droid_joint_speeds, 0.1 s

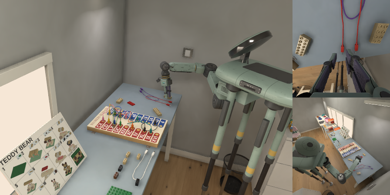R joints 41 103 -87 99 -67 100 39, 678 67 867, -23 -5 -97, 34 -94 -3, 26. Torso joints 594. Base. Camera -531 1322 1749, 67 -57 -47, -62 -78 7

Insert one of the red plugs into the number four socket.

[-0.07, -0.09, -0.16, -0.06, -0.05, -0.01, 0.02, 0.78, 0.010, 0.000, 0.000, 0.00]
